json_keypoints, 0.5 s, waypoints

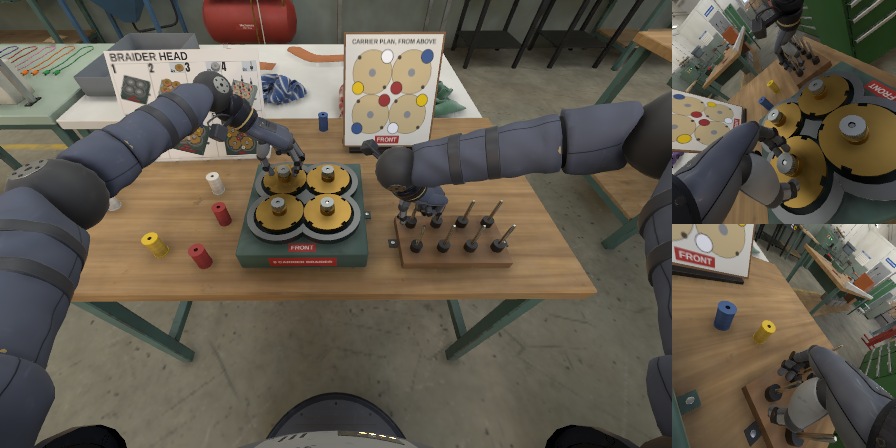R 547 -182 70, 0 0 -100, 53 -85 0, 44, tips 15 17 124, 24 76 126, 7 77 125, -10 41 66, -22 40 59. L 657 133 109, 0 -1 -100, -9 100 -1, 41, tips 15 -19 124, 24 -75 125, 6 -75 125, -10 -40 63, -21 -39 57. Base. Head 0 52. Camera 126 0 567, 62 0 -78, 0 -100 0
{"right": {"points": [547.6, -181.9, 189.7, 530.4, -154.5, 69.8, 564.6, -209.0, 69.7], "thumb": [14.9, 17.2, 124.4], "index": [24.2, 76.0, 125.6], "middle": [6.7, 76.9, 125.4], "ring": [-9.6, 40.7, 66.4], "little": [-21.8, 39.5, 59.5]}, "left": {"points": [656.6, 134.0, 229.1, 653.9, 163.2, 108.9, 659.3, 102.9, 109.3], "thumb": [15.1, -19.5, 123.8], "index": [23.5, -75.3, 125.3], "middle": [6.3, -74.6, 125.1], "ring": [-10.0, -40.0, 62.8], "little": [-21.3, -38.8, 56.6]}, "base": [0.0, 0.0, 0.000], "head": [0.000, 0.902]}

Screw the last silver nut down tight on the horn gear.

{"right": {"points": [547.5, -181.8, 189.8, 530.2, -154.4, 69.8, 564.5, -209.0, 69.7], "thumb": [14.3, 16.6, 124.7], "middle": [6.6, 76.7, 125.4], "ring": [-9.6, 40.7, 66.5], "little": [-21.7, 39.5, 59.6]}, "left": {"points": [655.2, 132.9, 228.7, 638.2, 157.1, 108.6, 672.1, 107.7, 108.7], "thumb": [14.9, -19.4, 123.8], "index": [23.3, -74.7, 125.4], "middle": [6.5, -74.1, 125.1], "ring": [-10.0, -40.1, 65.3], "little": [-20.7, -38.8, 59.6]}, "base": [0.1, 0.0, -0.001]}
